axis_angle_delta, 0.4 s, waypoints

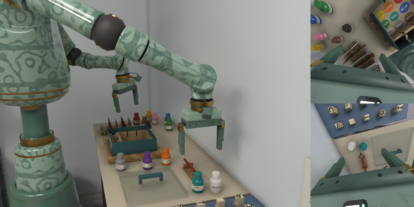R 521 -414 950, 0 0 -100, -100 0 0, 110. L 391 160 952, 12 2 -99, -82 -56 -11, 110. Base. Camera 181 -1192 1299, 24 94 -24, 97 -25 -2

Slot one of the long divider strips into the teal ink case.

right position: 0.0 0.0 0.0
left position: -5.7 7.1 -2.1; rotation: 0.06 0.18 -0.98 28.7
base: 0.0 0.0 0.0
